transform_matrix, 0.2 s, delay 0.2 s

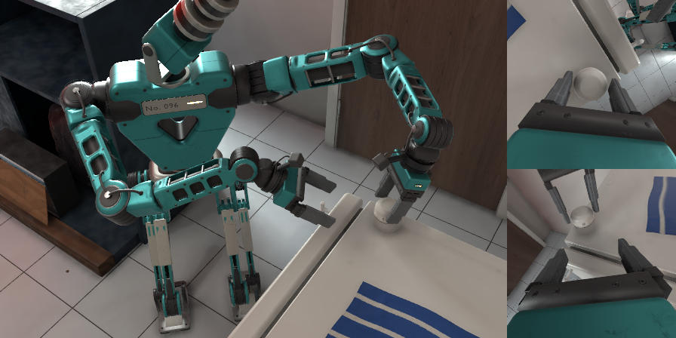R 414 308 74, 24 83 -50, 96 -28 0, 94. L 434 438 62, -1 -31 -95, -100 1 0, 68. Camera 1207 51 966, -72 9 -69, 16 99 -4
right matrix: 0.141 0.960 0.241 0.414 0.481 -0.279 0.831 0.308 0.865 -0.001 -0.501 0.074; gripper: 0.094
left matrix: -0.012 -1.000 -0.005 0.434 -0.950 0.013 -0.312 0.438 0.312 0.001 -0.950 0.062; gripper: 0.068

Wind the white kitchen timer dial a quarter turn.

left matrix: -0.013 -1.000 -0.005 0.434 -0.950 0.013 -0.312 0.442 0.312 0.001 -0.950 0.071; gripper: 0.073
